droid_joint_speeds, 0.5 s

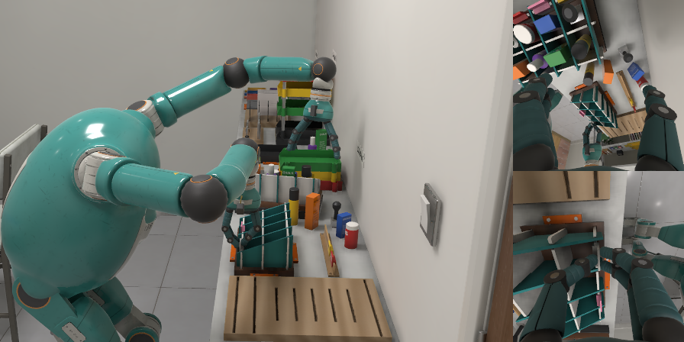R joints 107 71 -67 128 100 -90 -99, 396 -156 59, -3 1 -100, -100 -1 3, 1, tips 0 -9 145, 12 9 146, -12 9 147. L joints 138 57 -95 64 -56 95 6, 599 166 202, -8 -16 -98, 86 -51 1, 126, tips 0 75 145, 12 -74 147, -12 -74 146. Torso joints 371. Base. Camera 437 -1618 754, 0 94 -33, 100 1 2

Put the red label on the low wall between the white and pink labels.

[0.00, 0.00, 0.00, 0.00, 0.00, 0.00, 0.00, 0.90, 0.000, -0.011, 0.000, 0.000, 0.009, 0.000, 0.000, 0.009, 0.000, 0.00, 0.00, 0.00, 0.00, 0.00, 0.00, 0.00, 0.00, 0.000, 0.000, 0.000, 0.000, 0.000, 0.000, 0.000, 0.000, 0.000, 0.000, 0.000, 0.000, 0.000]
